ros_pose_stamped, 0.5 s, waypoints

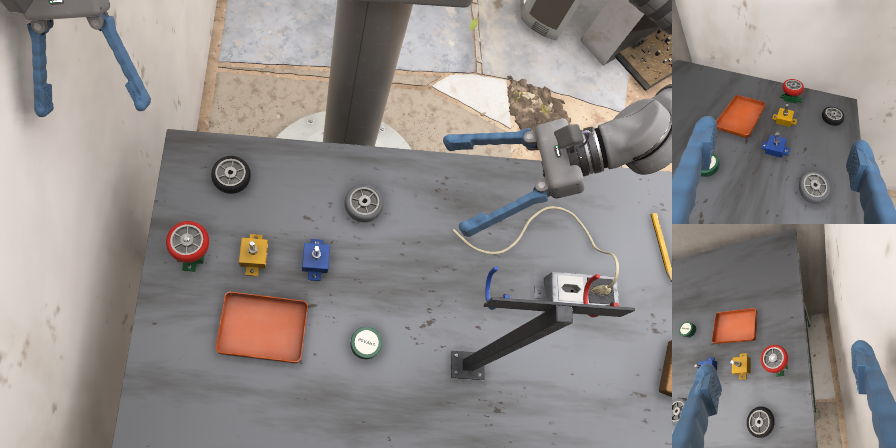R 402 -420 352, 64 14 -76, 5 -99 -14, 124. L 475 102 305, 12 -89 -45, -99 -11 -5, 124. Camera 855 -126 1130, -35 5 -93, -2 100 7
right_pose: {position: {x: 0.4021, y: -0.4200, z: 0.3520}, orientation: {x: -0.937, y: 0.003, z: -0.341, w: 0.074}}
right_gripper: {position: 0.1240}
left_pose: {position: {x: 0.4747, y: 0.1022, z: 0.3053}, orientation: {x: 0.627, y: -0.576, z: 0.405, w: 0.334}}
left_gripper: {position: 0.1240}

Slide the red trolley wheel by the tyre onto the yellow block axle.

right_pose: {position: {x: 0.4341, y: -0.4091, z: 0.2986}, orientation: {x: -0.937, y: 0.003, z: -0.341, w: 0.074}}
right_gripper: {position: 0.1196}
